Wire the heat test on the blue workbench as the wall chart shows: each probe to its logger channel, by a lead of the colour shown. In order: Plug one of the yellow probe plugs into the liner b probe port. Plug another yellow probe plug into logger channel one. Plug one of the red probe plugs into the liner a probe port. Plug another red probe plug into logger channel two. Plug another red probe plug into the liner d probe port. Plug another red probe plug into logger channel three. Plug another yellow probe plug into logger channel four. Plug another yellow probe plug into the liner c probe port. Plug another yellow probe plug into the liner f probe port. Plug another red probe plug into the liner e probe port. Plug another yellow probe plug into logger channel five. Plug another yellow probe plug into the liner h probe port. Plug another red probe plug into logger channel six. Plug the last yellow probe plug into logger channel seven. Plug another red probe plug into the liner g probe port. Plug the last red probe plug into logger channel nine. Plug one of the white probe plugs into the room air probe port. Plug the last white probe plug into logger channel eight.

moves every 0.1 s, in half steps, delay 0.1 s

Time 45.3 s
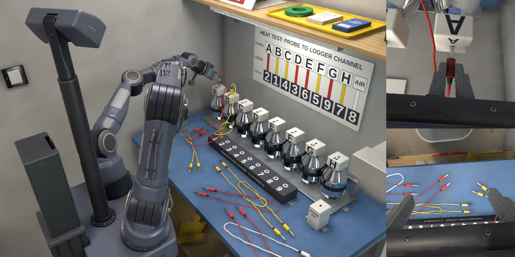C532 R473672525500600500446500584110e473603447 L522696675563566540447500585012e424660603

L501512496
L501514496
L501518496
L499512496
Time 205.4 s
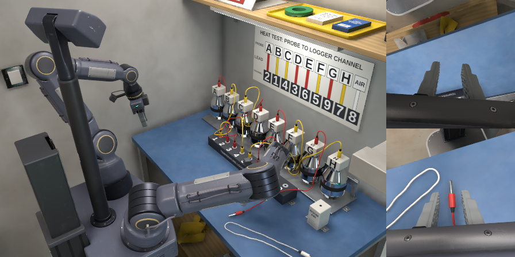C532 R529741498440577479467500595032e536667442 L437693572517598502488500599032e366608531

R498514499
hold
R499498498500500500500
hold
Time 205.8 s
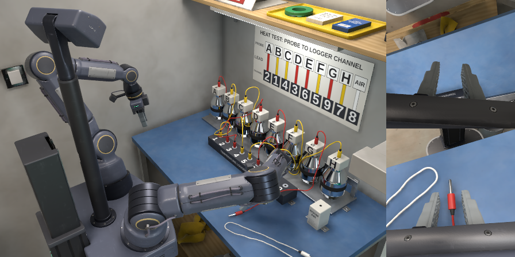C532 R529745498437574479468500595032e537671444 L437693572517598502488500599032e366608531

R500500500
hold
R498500499500498500496
R498510499
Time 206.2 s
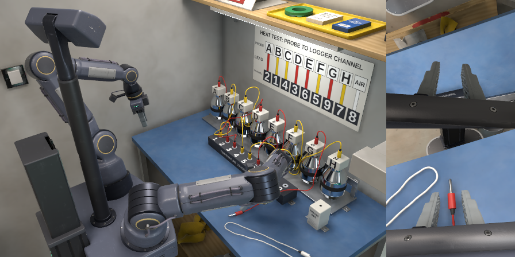C532 R529745498436574479468500595032e537671444 L437693572517598502488500599032e366608531

R498522499500500500493
R498530499
R498532499
R500528500
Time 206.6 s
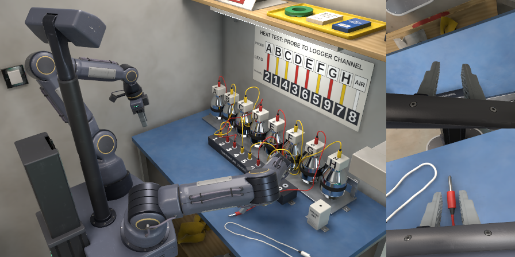C532 R529750498436574478468500595025e537674445 L437693572517598502488500599032e366608531

R500518500e502520499
R499508498e501512498
R498502499
hold
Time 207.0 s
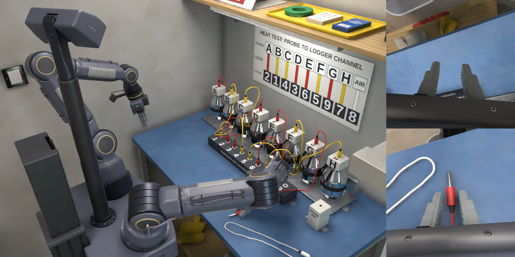C532 R529754498436574478468500595025e538677445 L437693572517598502488500599032e366608531

R498498501500500500475
hold
hold
hold
hold
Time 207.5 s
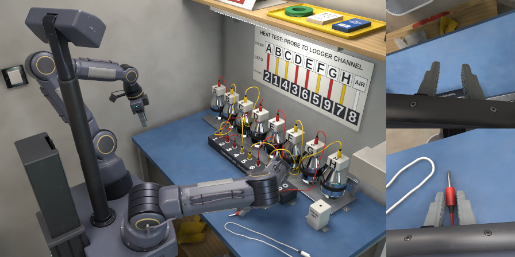C532 R529754498436574478468500595013e537677446 L437693572517598502488500599032e366608531

hold
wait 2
R499486498501498496500
R499470498503498491500
R500446500506498486500
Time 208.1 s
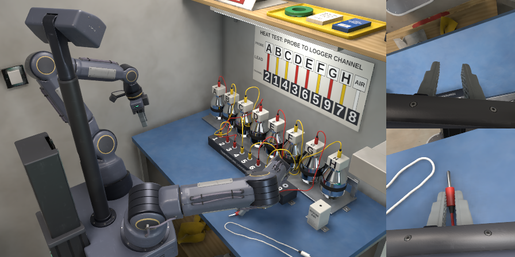C532 R529753498437575478467500595012e537676445 L438693572517598502488500599032e366608531

R505428503508498479500
R520416511512496469500e480420477
R535416519514494462500e477424480
R552414526516492457500e473424485
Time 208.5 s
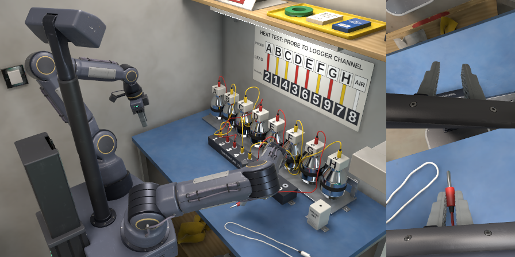C532 R531739499451585482466500594012e535662441 L437693572517598502488500599032e366608531

R564414531519492452500e469426488
R569418533520492450500e468436485
R569416535522492449500
R569416533523492451500
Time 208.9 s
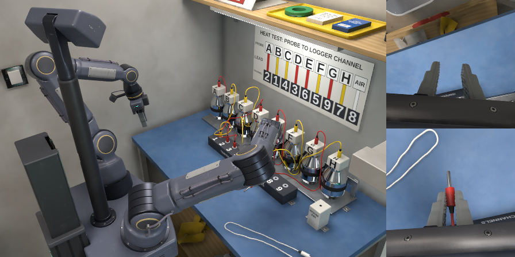C532 R544722505483598492460500592012e528646438 L437693572517598502488500599032e366608531

R568422531523492451500
R571438533525492451500
R571458535525492451500e484480482
R571496535525492453500e498500486
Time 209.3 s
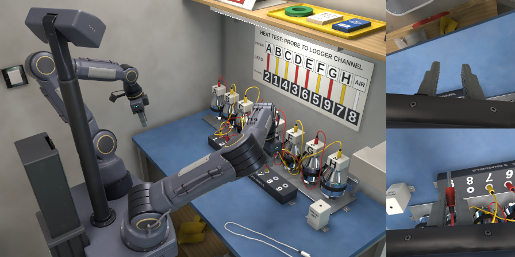C532 R559705513519598509455500589012e522636434 L437693572517598502488500599032e366608531

R571532535526492454500e506512494
R564554533525492457500e515520500
R552562528524494461500e519526507
R530570516518496471500e522532504
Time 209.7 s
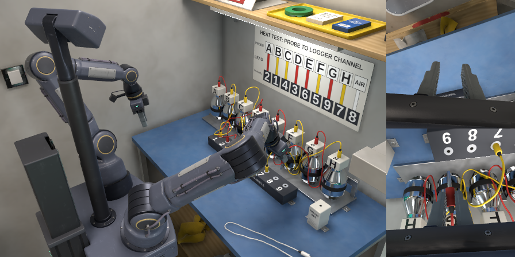C532 R574710520548583527450501586012e522637433 L437693572517598502488500599032e366608531

R510574505513496481500
R499570498509498489500
R495556497504498493500
R495538497
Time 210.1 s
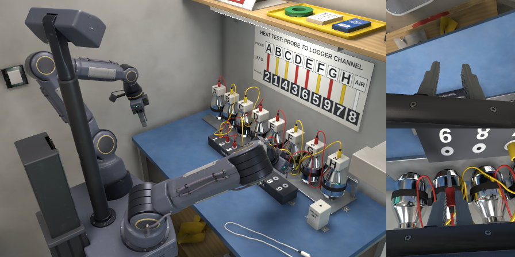C532 R578724523560571537447500585012e527645434 L437693572517598502488500599032e366608531

R497522497
hold
R498502499
hold
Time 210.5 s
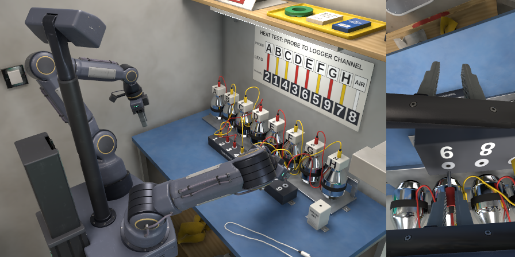C532 R578730522561570538447500585012e529648434 L437693572517598502488500599032e366608531

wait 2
R498502499
R496508499
R498510499
R498510499
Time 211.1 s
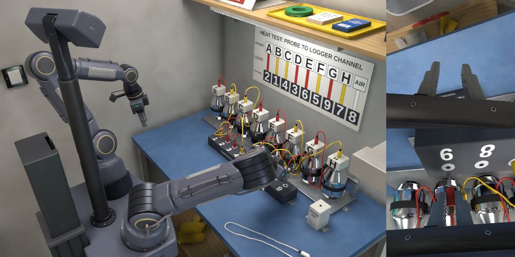C532 R578731522561570538447500585012e530649434 L437693572517598502488500599032e366608531

R499510498
R498510499
R498510499
R498514499
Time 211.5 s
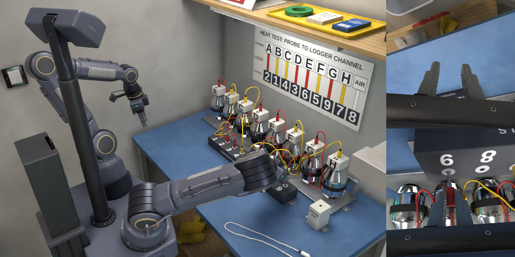C532 R578733522561569538447500585012e530651434 L437693572517598502488500599032e366608531

R496518499
R496514499
R496510499
R496514499
